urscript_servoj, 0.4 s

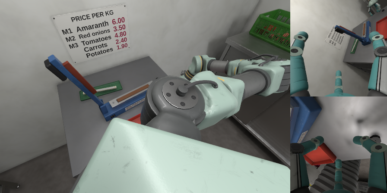R joints 100 140 -124 95 -92 68 -54, 36 -603 80, 36 21 -91, -89 36 -27, 77, tips 0 -47 147, 40 23 147, -40 23 147. L joints 90 52 -94 105 -15 48 141, 458 45 444, -9 -99 -7, -91 11 -41, 142, tips 0 82 147, 71 -41 147, -71 -41 147. Torso joints 479. Base. Head -73 51. Camera 45 -74 689, 19 -60 -77, -95 -30 0
servoj([1.7376, 2.4486, -2.1580, 1.6584, -1.6014, 1.1882, -0.9369]) # right
rq_move(117) # right
set_thumb([0.000, -0.047, 0.147]) # right
set_index([0.040, 0.023, 0.147]) # right
set_middle([-0.040, 0.023, 0.147]) # right
servoj([1.5717, 0.9053, -1.6467, 1.8391, -0.2651, 0.8462, 2.4663]) # left
rq_move(0) # left
set_thumb([0.000, 0.082, 0.147]) # left
set_index([0.071, -0.041, 0.147]) # left
set_middle([-0.071, -0.041, 0.147]) # left
set_torso([0.479])
set_base([0.000, 0.000, 0.0000])
set_head([-1.2671, 0.8841])

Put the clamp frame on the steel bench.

servoj([1.8107, 2.3211, -2.1375, 1.7995, -1.6236, 1.1432, -0.4560]) # right
rq_move(116) # right
set_middle([-0.041, 0.023, 0.147]) # right
servoj([1.5702, 0.9042, -1.6466, 1.8361, -0.2654, 0.8482, 2.4646]) # left
set_base([0.000, 0.000, 0.0001])
